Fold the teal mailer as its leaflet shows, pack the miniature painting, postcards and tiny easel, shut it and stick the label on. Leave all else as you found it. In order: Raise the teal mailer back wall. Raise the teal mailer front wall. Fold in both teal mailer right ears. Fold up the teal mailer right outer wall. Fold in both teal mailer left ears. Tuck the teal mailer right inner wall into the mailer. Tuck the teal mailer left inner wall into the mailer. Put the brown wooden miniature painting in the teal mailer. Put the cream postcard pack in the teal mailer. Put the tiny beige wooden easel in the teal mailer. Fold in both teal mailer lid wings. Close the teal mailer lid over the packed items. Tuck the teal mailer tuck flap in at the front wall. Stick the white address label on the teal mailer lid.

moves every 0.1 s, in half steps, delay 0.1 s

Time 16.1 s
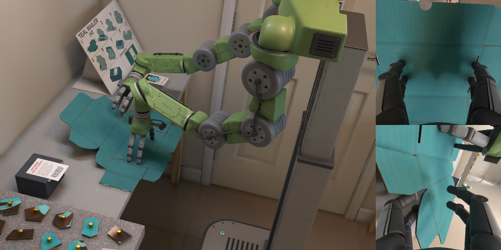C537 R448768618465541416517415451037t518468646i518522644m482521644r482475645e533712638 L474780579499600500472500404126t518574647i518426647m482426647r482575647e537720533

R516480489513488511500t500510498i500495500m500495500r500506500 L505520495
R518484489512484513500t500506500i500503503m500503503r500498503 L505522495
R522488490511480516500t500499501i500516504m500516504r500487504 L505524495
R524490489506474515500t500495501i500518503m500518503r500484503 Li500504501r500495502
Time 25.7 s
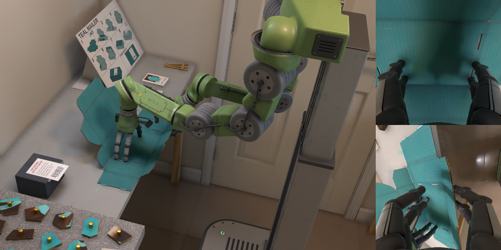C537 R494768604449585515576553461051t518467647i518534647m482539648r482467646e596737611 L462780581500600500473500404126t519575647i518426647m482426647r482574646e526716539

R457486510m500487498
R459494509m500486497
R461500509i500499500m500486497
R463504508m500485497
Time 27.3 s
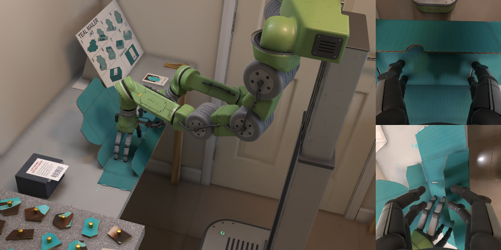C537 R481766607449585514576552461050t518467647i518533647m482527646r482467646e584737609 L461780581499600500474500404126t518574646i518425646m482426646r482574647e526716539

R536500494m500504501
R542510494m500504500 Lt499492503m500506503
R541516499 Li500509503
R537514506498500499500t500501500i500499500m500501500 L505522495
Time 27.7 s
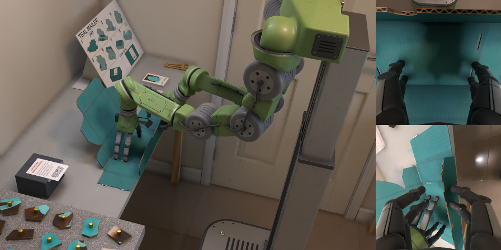C537 R489766606449585514576552461050t518467647i518533647m482532647r482467646e592737610 L461780581499600500474500404126t518574646i518425646m482426647r482574647e526716539

R530514517490496493500t500502500i500497500m500497500r500502500e527506501 Le505506496
R525514528480490487500t500508499i500489498m500488498r500510499 L505520495
R522512533473486485500t500516496i500477493m500476493r500523494 L505518495m500506502
R518512534472486483500t500503500i500498500m500498500r500503500
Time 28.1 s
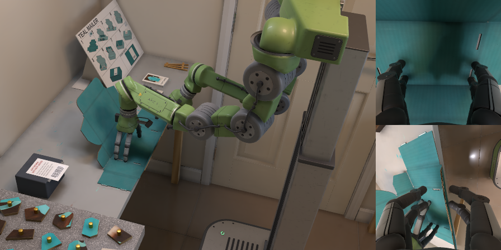C537 R497770611455589499582541460031t518475645i518522645m482522645r482476645e598738609 L461780581499600500473500404126t518574647i518426647m482426647r482574647e526716539

R515514531472486483500t500499501i500501501m500501501r500499501 L505516496
R510512528470484483500t500496502i500507503m500507503r500494503
R507512525470484483500t500501500i500498500m500499500r500502500
R504514522470484483500t500507498i500490498m500490498r500510498
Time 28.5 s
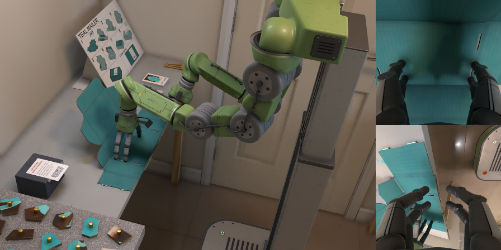C537 R499772616466591478589524462033t518475646i518523646m482523646r482476646e592738609 L461780581500600500473500404126t518573647i518426647m482426647r482574647e526716539

R501516518470484483500t500501500i500499500m500499500r500501500 L505514495i500508503
R499518519471482485500t500507499i500491498m500491498r500509498 Lt500494502
R496516516474484489500t500499502i500504502m500504502r500496502
R493512512475490492500t500499501
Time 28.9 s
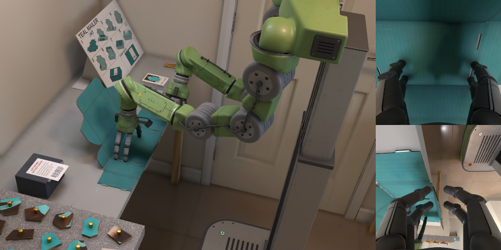C537 R500776620481587454595506471020t518480645i518517645m482517645r482483645e581737614 L461780581500600500473500404126t518573647i518426647m482426647r482574647e526716539

R480508510480494495500 Lm500506501
R458502507485498500500 Li500507503
R445498505488500503500m500501500
R444496499487500504500i500501500
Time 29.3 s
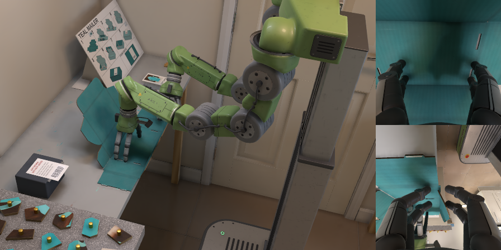C537 R494777622484580442597500474027t518478647i518521647m482523647r482478647e571735620 L461780581500600500473500404126t519573647i518426647m482427646r482574647e526716539

R451496487485500504500 Lt499495502m500504502
R457498473485502506500 Lr500498502
R468500461489502505500m500497499 Lm500503502
R481500455494500502500 Lt499496501r500498501
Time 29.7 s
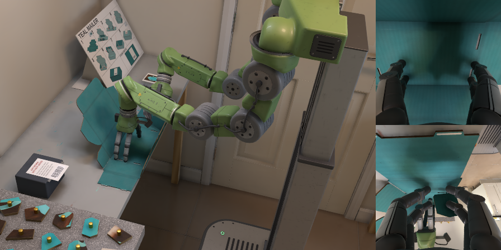C537 R483776617482571432597500474028t518478647i518522647m482524647r482478647e562732624 L461780581500600500473500404126t518573647i518427647m482428647r482574647e526716538

R491498455m500497499
R496500455m500498500 L505516496m500502501
R503500458 Li500506502
R508500462
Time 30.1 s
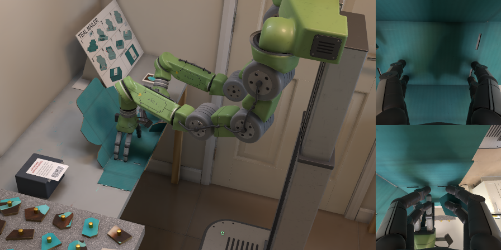C537 R482776609482571432597500475028t518478647i518522647m482520646r482478647e563733621 L461780581500600500473500404126t518573647i518426647m482427647r482574647e526716538

R504500484 Lt500496502m500502501
R496498516m500502501 Lm500501500r500498500
R494496545502502499500
R501496562506500498500 Lt500497501i500506501
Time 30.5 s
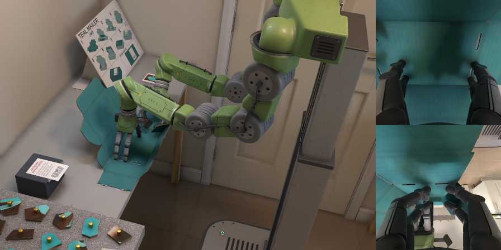C537 R482776609482571432597500474028t518478647i518522647m482520646r482478647e564734620 L461780581499600500473500404126t518573647i518427647m482427647r482574647e526716539

R508496564506500498500m500502500
R512494557506500498500m500501500 Lm500500501
R510498537 Li500505502
R504498515 Lt499497501
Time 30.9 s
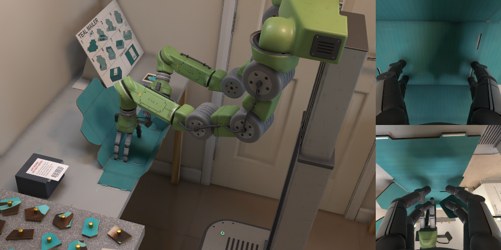C537 R484775622483574435597500474028t518478647i518522647m482522647r482478647e562732625 L461780581500600500473500404126t519573647i518427646m482427647r482574646e526716539

Lt499498501i500504502m500500499
Lr500499501
hold
R493500504502500501500 Li500504502m500499500
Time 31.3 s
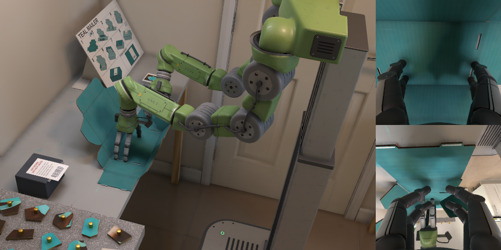C537 R484775623483574435597500474028t518478647i518522647m482522647r482478647e561731625 L461780581500600500473500404126t518573647i518427647m482427646r482574647e526716539

R473500524506500500500 Lt499498500i500503501
R452498544508500498500 Lt499499500
R434498560510500497500 Lm500499500
R425500565512500497500
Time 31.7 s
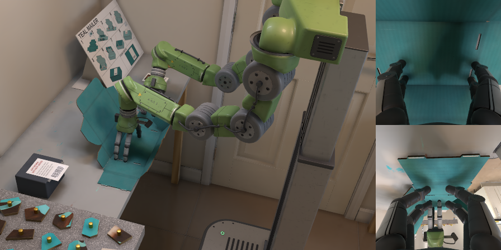C537 R477775630484577438597500474028t518478647i518522647m482522647r482478647e555729629 L461780581500600500473500404126t518574646i518427647m482426647r482574647e526716539

R429500551512500497500 Li500503502
R438502530512500499500
R452508501512500499500 Lt500498501
R466510476508502500500 Li500502501
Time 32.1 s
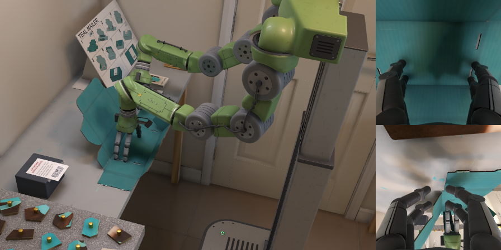C537 R462776640486581443597500475028t518478647i518522647m482522647r482478647e539717638 L461780581500600500473500404126t518574646i518427647m482426647r482574647e526716538

R487508460
R507502457 Lt500497501r500499500
R531500462496500501500
R548498472490500503500
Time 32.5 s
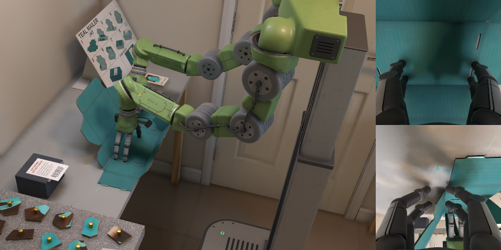C537 R460777632485583445597500474028t518478647i518522647m482522647r482478647e538718634 L461780581500600500473500404126t519574647i518426647m482426647r482574647e526716538

R551498475485500504500 Li500502500
R546498473482500503500
R532500460480498503500r500503499
R517502450483498505500 Lt499496502
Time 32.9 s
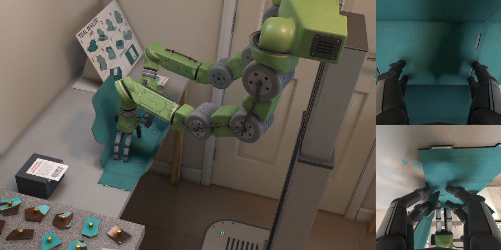C537 R471776626483576437597500474028t518478647i518522647m482522647r482476647e549725630 L461780581500600500473500404126t519574646i518426646m482426647r482574646e526716538

R500500446488500503500r500503499 Lm500499499
R488500449r500503499
R481500455r500503499
R479500462 Li500501501
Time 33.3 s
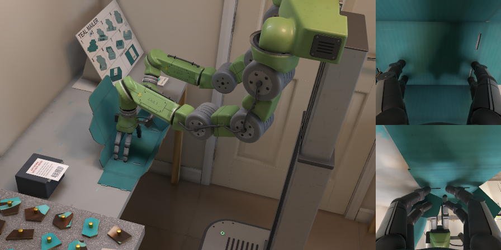C537 R470776615481571432597500474028t518478647i518522647m482522647r482479646e552728627 L461780581500600500473500404126t518574647i518426646m482426646r482574646e526716539

R477500471r500500501 Lm500499500
R485498483r500499501
R510498512502500499500r500498501
R529496536 Lr500500501
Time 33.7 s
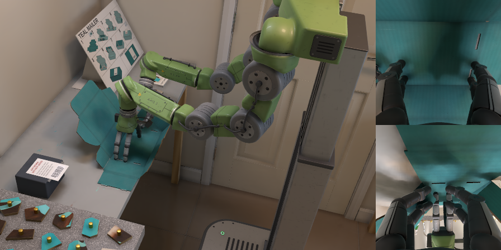C537 R467776610482571432597500474027t518479646i518522647m482522647r482480646e550727625 L461780581500600500473500404126t518573647i518426647m482426646r482573647e526716539

R533496553504500499500r500498500 Lt500497501
R525494559506500498500
R520496557508500498500 Lt500498501
R525496551510500497500t500498500i500502500m500502500r500498500 L507514496
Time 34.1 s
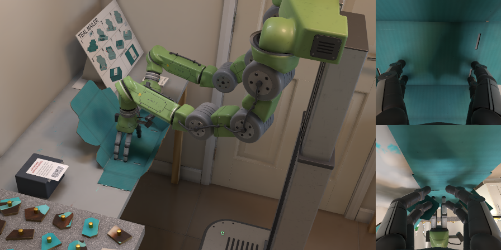C537 R473775624482574435597501474028t518478647i518522647m482522647r482478646e553728628 L461780581500600500473500404126t519573647i518426647m482426646r482574647e526716539

R538496541515506496500 L513514494t499498501r500500499
R550494532523510494500t500496500i500504500m500504500r500496500 L519514493m500500501
R563492524529514494500t500496500i500504500m500504500r500496500 L525514491
R566490521532518495500 L530514489
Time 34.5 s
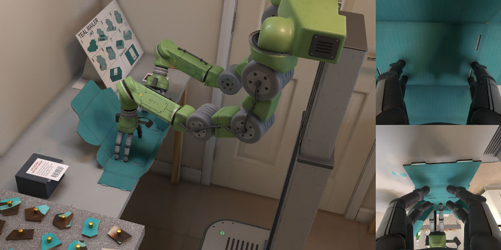C537 R482775632481582446595501469034t518475647i518525647m482525647r482475646e559730627 L462780581499600500473500404126t517574647i518426647m482425647r482574647e527716538

R563490518532520495500t500495500i500505500m500506500r500494500 L532514489499502498500t501499500m500501500
R556492515534520495500t500497500i500503500m500503500r500496500 L530514489
R546496510534518495500t500492500i500508500m500508500r500492500 L526514491499502498500t502499500
R539504506531518493500t500497500i500503500m500503500r500497500 L523514492t502499500
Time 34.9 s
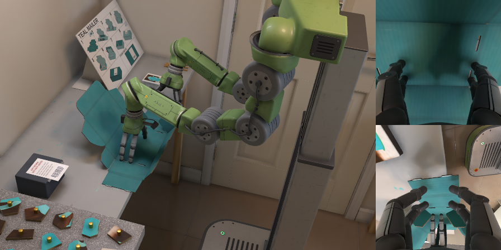C537 R495773636477593471589508456043t518470647i518529647m482530647r482470646e573734619 L467780579499600500472500404126t517574647i518426647m482425647r482574646e531718536

R530514504531518493500t500493500i500508500m500507500r500493500 L519514493m500502500
R526520505532518495500t500498500i500503500m500503500r500497500 L515514494
R520520505526514497500t500493500i500508500m500508500r500492500 Lt502499501
R513514503520510498500t500490500i500511500m500511500r500489500 Lr500500501
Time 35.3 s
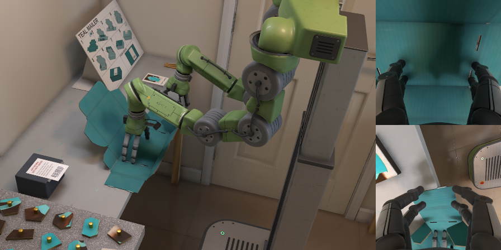C537 R501776639479598497583516447056t518464647i518536647m482535647r482464646e582736613 L469780579499600500472500404126t518574646i518426647m482426646r482574646e533719535

R508508500510506499500 Lt502498501
Rr500494500
hold
Lm500502501
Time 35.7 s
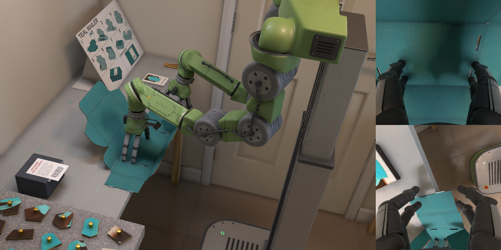C537 R503778639479598504581519445076t518454647i518546647m482546647r482454647e585737611 L469780579499600500472500404126t519574647i518426647m482426646r482575647e533718535

Lr500499500
hold
hold
Lt501498501m500502502
Lr500498501
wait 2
R508512498503504510500t500501500i500499500m500499500r500501500 L509516493t500499500
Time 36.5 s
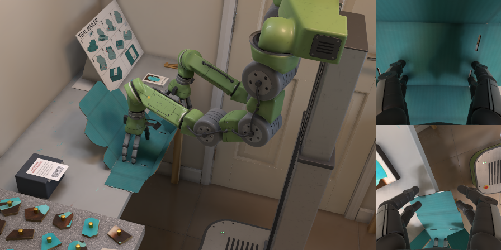C537 R503778639479598504581519445076t518454647i518546647m482546647r482454647e585737611 L469780579499600500472500404126t519574647i518426647m482426647r482574647e533718535

R510526497505508519500t500505500i500493500m500493500r500507500 L509518495
R508524498506508521500t500502500i500498500m500498500r500502500 L509520495
R502516499506504521500t500505500i500494500m500494500r500507500 L509522493i500501500m500503500r500498500
R488508503503502520500t500499500i500501500m500501500r500499500
